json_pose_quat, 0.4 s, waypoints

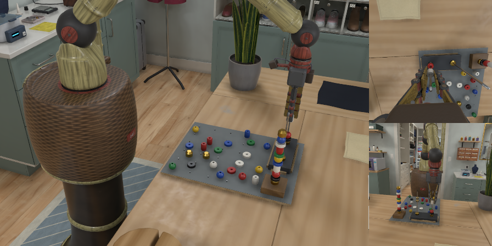R 734 143 155, -1 0 -100, -1 -100 0, 18. Base. Camera 800 -1042 833, -30 79 -53, 94 35 0
{"arm": {"position": [0.734, 0.143, 0.155], "rotation": [0.002, 1.000, -0.006, -0.005], "gripper": 0.018}, "base": [0.000, 0.000, 0.000]}

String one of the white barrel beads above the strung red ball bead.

{"arm": {"position": [0.734, 0.143, 0.114], "rotation": [0.000, 1.000, -0.006, -0.001], "gripper": 0.028}}
